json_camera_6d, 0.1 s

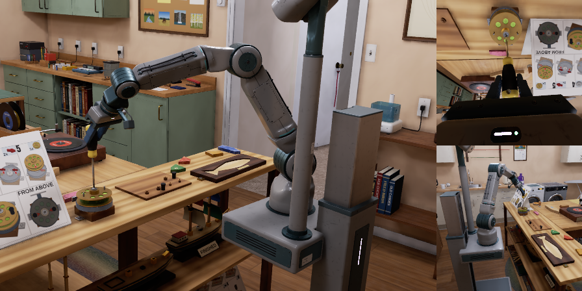R -380 -25 1490, -53 67 52, -54 20 -82, 33. Base. Camera 658, 4 -96 -28
{"arm": {"position": [-0.380, -0.025, 1.490], "rotation": [0.650, 0.713, -0.261, -0.544, 0.198, -0.815], "gripper": 0.033}, "base": [0.000, 0.000, 0.000]}

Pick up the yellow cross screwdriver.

{"arm": {"position": [-0.381, -0.022, 1.490], "rotation": [0.641, 0.716, -0.277, -0.562, 0.192, -0.805], "gripper": 0.027}, "base": [0.000, 0.000, 0.000]}
